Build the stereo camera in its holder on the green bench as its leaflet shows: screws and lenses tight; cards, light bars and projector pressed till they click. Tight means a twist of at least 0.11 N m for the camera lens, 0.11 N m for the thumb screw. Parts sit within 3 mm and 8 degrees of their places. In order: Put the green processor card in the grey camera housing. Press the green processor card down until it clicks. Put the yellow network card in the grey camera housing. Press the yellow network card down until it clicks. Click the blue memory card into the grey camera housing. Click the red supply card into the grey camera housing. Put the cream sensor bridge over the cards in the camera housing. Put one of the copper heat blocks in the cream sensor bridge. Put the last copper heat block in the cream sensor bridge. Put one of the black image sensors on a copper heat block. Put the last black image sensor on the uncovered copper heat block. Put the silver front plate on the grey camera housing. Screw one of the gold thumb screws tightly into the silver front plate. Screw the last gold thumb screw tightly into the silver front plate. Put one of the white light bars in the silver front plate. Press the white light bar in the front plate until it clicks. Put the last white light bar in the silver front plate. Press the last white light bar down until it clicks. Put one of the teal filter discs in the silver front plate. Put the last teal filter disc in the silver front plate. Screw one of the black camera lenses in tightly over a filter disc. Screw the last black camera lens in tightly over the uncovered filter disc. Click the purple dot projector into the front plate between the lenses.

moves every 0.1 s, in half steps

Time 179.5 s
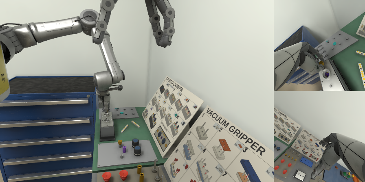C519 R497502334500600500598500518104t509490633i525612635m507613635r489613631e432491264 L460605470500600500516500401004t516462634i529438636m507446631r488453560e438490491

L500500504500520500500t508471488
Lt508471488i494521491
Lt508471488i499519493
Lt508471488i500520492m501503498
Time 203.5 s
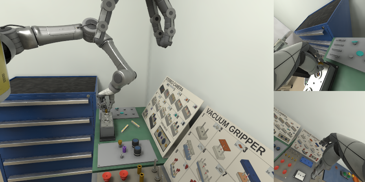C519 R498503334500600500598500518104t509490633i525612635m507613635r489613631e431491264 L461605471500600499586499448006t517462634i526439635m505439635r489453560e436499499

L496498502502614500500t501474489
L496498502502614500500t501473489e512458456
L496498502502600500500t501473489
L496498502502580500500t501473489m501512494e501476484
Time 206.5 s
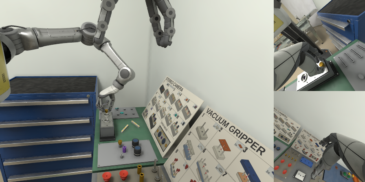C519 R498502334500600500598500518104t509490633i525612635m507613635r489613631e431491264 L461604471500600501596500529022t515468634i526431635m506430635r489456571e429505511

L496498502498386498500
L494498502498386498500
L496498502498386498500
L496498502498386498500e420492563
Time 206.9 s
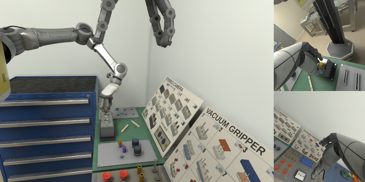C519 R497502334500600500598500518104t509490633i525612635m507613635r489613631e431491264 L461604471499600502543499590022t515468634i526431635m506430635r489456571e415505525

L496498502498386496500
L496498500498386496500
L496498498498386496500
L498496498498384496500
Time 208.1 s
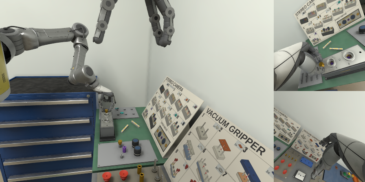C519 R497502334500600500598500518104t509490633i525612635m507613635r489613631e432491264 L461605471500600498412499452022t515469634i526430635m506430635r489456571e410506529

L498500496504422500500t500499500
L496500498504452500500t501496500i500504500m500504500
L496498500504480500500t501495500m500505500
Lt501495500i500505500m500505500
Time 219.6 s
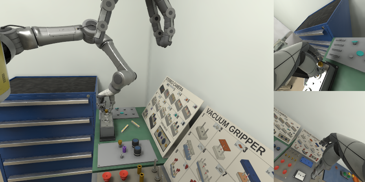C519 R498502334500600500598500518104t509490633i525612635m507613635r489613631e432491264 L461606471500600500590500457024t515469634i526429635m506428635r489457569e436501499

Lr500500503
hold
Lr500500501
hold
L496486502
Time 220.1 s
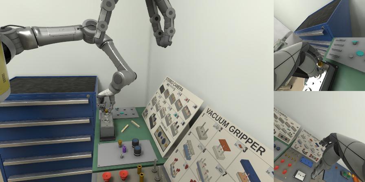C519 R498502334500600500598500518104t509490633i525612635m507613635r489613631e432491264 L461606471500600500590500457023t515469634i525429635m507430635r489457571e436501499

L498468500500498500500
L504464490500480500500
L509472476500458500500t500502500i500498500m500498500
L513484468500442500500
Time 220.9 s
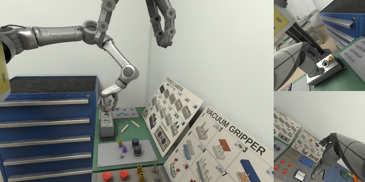C519 R498503334500600500598500518104t509490633i525612635m507613635r489613631e431491263 L466599460500600501597500523027t515471634i525427635m507428635r489457571e435502502

L511502470498434498500
L511502472498434498500
L511502472498436498500
L511502472498436498500e485506523
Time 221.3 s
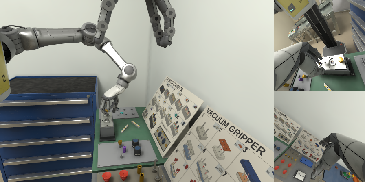C519 R498502334500600500598500518104t509490633i525612635m507613635r489613631e431491263 L469600453500600501576499565027t515471634i525427635m507428635r489457571e432505507

L509502472498436498500
L509502474498436498500
L509502474498434498500
L509502474498434498500
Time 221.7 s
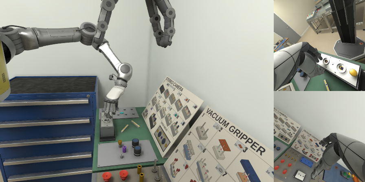C519 R498502334500600500598500518104t509490633i525612635m507613635r489613631e431491263 L472601447500600501537499593027t515471634i525427635m507428635r489457571e428504512

L509502474498436498500
L509502474498436498500
L509502474498436498500
L509500474500436498500
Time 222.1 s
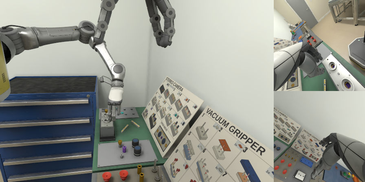C519 R498502334500600500598500518104t509490633i525612635m507613635r489613631e431491264 L474601441499600501491499600027t515471634i525427635m507428635r489457571e425503515

L509500474500434498500
L509500472498434498500
L509502472498436498500
L509502470500436498500
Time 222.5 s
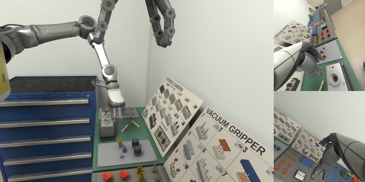C519 R497502334500600500598500518104t509490633i525612635m507613635r489613631e432491264 L477602435499600500446500584027t515471634i525427635m507428635r489457571e426496512

L509504470502436498500
L509504470502436498500
L511504470500436498500e536476431
L511504472500436498500e532496443
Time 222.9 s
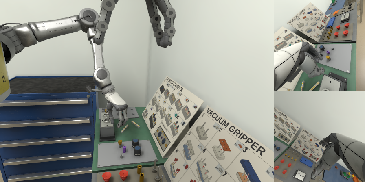C519 R498503334500600500598500518104t509490633i525612635m507613635r489613631e432491264 L480603428499600499414500551027t515471634i525427635m507428635r489457571e433488498

L509504474502434498500e530518453
L509508472504434498500e531540465
L509512470504436498500e533552461
L509514468502436498500
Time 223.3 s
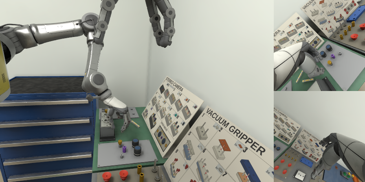C519 R497502334500600500598500518104t509490633i525612635m507613635r489613631e432491264 L482604423499600499401499511027t515471634i525427635m507428635r489457571e439494490

L509518468502436498500
L509524472502444498500
L505530478502454500500e526534433
L502524488502470500500
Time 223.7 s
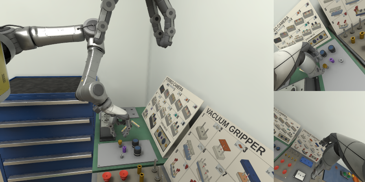C519 R498503334500600500598500518104t509490633i525612635m507613635r489613631e432492264 L485610416499600499405499467027t515471634i525427635m507428635r489457571e445501477

L498512496502486498500
hold
hold
hold
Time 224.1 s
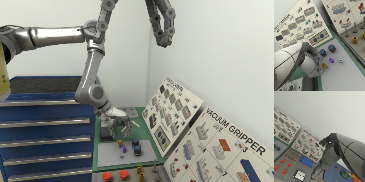C519 R497502334500600500598500518104t509490633i525612635m507613635r489613631e432492264 L485611416500600500407500464027t515471634i525427635m507428635r489457571e446503474

hold
L500514502
L502528502502502500500
L500530502
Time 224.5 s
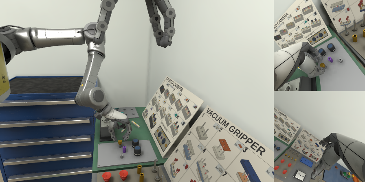C519 R498502334500600500598500518104t509490633i525612635m507613635r489613631e432492264 L485615416500600501406500465027t515471634i525427635m507428635r489457571e447506473

L498524502
L496514502
hold
L498498502
Li500501500m500501500
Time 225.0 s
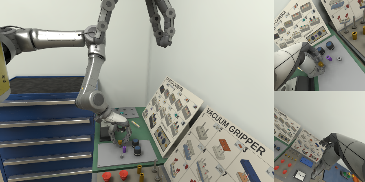C519 R498502334500600500598500518104t509490633i525612635m507613635r489613631e432492264 L485618416500600501406500465027t515471634i525427635m507428635r489457571e447509473

Lt501496500i500505500m500504500
Lm500504500
Li500505500m500504500
Lt500498501i500505500m500504500
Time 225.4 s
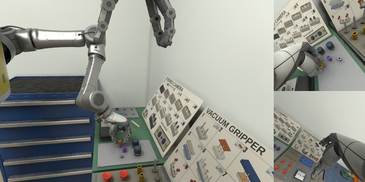C519 R498503334500600500598500518104t509490633i525612635m507613635r489613631e432492264 L485618416500600501406500465018t516467634i525433635m507432635r489457571e447509473

Lt500498501i500505500m500504500
Lt500497500i500505500m500505500
Lt501495500i500505500m500505500
Lt501497500i500502500m500505500
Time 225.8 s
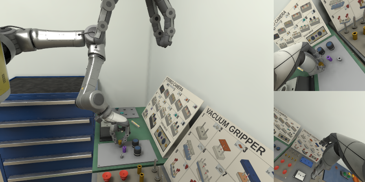C519 R498502334500600500598500518104t509490633i525612635m507613635r489613631e432492264 L485618416500600501406500465012t516466635i526438636m507437635r489457571e447509473

Lt500495499i499502499m500501499
Lt501488496i499506497m499504497r500500498
Lt502481493i498509496m499507496r500500497
Lt502480493i498510496m499509496r500500497
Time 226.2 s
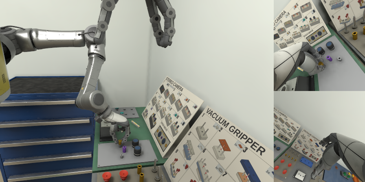C519 R498503334500600500598500518104t509490633i525612635m507613635r489613631e432492264 L485618416500600501406500465009t516463634i526438635m506438635r489457569e447509473

Lt502481493i498511496m500509496r500500497
Lt501482493r500500497
Lt501482493r500500497
Lt501481493r500499497
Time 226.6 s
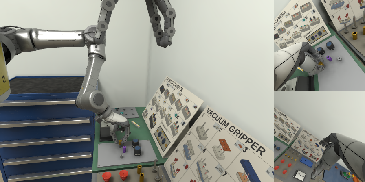C519 R498502334500600500598500518104t509490633i525612635m507613635r489613631e432492264 L485618416500600501406500465008t516463634i526439635m507438635r489457565e447509473

L498494502t501481494r500499497
L498478502t501481494r500499497e500482494
L496462502500498500500t501481493e498468498
L492456506500494500500t501481493r500499498e496466502
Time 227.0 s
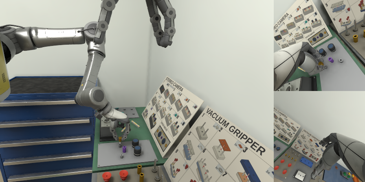C519 R498502334500600500598500518104t509490633i525612635m507613635r489613631e432491264 L485613417500600501407500464008t516463634i526439635m507438635r489455562e447505473

L486458511500488500500t501481493e494468506
L481460521500480500500t501481493r500498499e494472506
L473464529500476500500t501481493e492472512
L467468537500472500500t501481493e492476512
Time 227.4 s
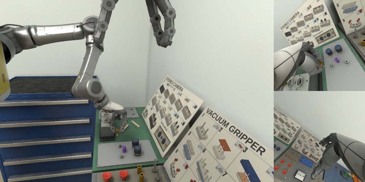C519 R498503334500600500598500518104t509490633i525612635m507613635r489613631e432491264 L481605421500600500413500451008t516463634i526439635m507438635r489453560e445499475

L461470541500468500500t501482493
L460472545500466502500t501482493
L458478548502466502500t501481494
L456482548502468502500t501481494
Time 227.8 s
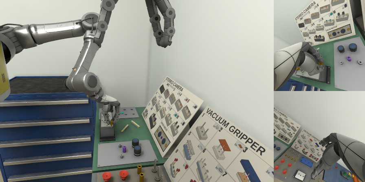C519 R497502334500600500598500518104t509490633i525612635m507613635r489613631e432491264 L473600430500600500428500431008t516463634i526439635m507438635r489453560e443494480

L458488546502472500500t501481494e489516540
L469502535500480500500t501481493e493530534
L481516523500488502500t501481493e499528518
L490514510t501481493
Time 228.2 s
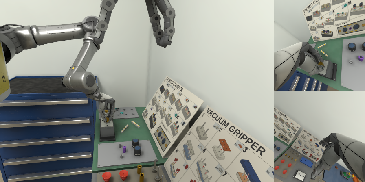C519 R497502334500600500598500518104t509490633i525612635m507613635r489613631e432491264 L467601437500600500437500422008t516463634i526439635m507438635r489453560e441498487

Lt501481493
L498500500t501481493
Lt501482493
Lt501482493
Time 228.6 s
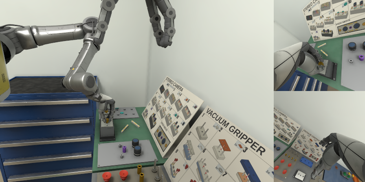C519 R498503334500600500598500518104t509490633i525612635m507613635r489613631e432491264 L467602436500600500437500422008t516463634i526439635m507438635r489453560e442499487

Lt501481493
Lt501481494
Lt501482494
Lt501481494
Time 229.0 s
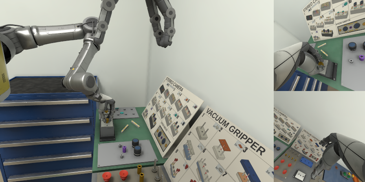C519 R498502334500600500598500518104t509490633i525612635m507613635r489613631e432491264 L467602437500600500437500422008t516463634i526439635m507438635r489453560e442499487

L498500502500500498500t501481493
Lt501481493
Lt501481493
L498502500t501481493
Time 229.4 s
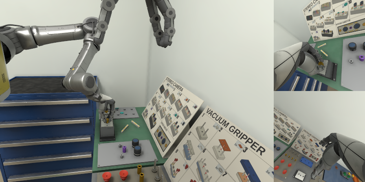C519 R498502334500600500598500518104t509490633i525612635m507613635r489613631e432491264 L468602437500600500437500422008t516463634i526439635m507438635r489453560e442499487

L498504500t501482494
L498504502t501482494
L496504502t501481493
Lt501481493
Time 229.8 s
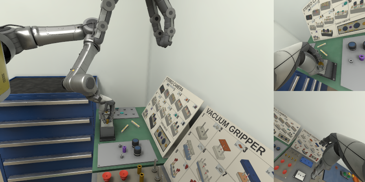C519 R498502334500600500598500518104t509490633i525612635m507613635r489613631e432491264 L468603437500600500437500422008t516463634i526439635m507438635r489453560e442500487

Lt501481493
Lt501481493
Lt501482494
Lt501482494
Lt501482494
Lt501481493
L498500502t501481493
L498504502t501481493
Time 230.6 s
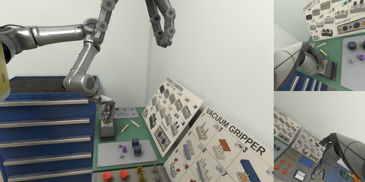C519 R498502334500600500598500518104t509490633i525612635m507613635r489613631e432491264 L468603437500600500437500422008t516463634i526439635m507438635r489453560e442500487

L498506502t501481493e500522506
L498506500t501482494e499532514
L498506502t501482494e498528512
Lt501482494e500514504
